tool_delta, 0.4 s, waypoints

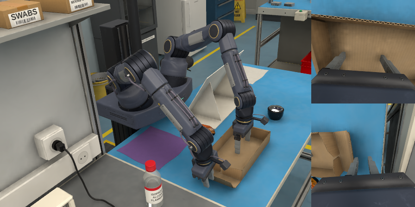R 127 831 931, 15 97 20, -57 25 -78, 27. L 313 865 1187, 0 100 0, -59 0 -81, 99. Base. Camera 880, -4 47 88, 100 8 0

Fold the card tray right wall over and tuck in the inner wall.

R500477483503500499509 L497500513500499500500
